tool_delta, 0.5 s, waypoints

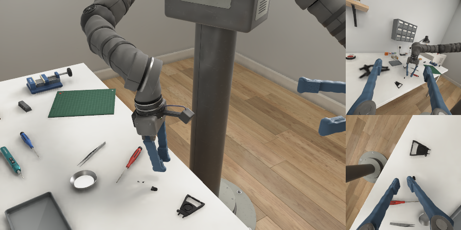R -26 569 653, 14 99 0, -27 4 -96, 22. L 265 325 537, -100 7 4, 3 -4 100, 124. Camera 1385, 0 55 84, 100 -1 0

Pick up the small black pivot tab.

R491538535496485499500 L500500500
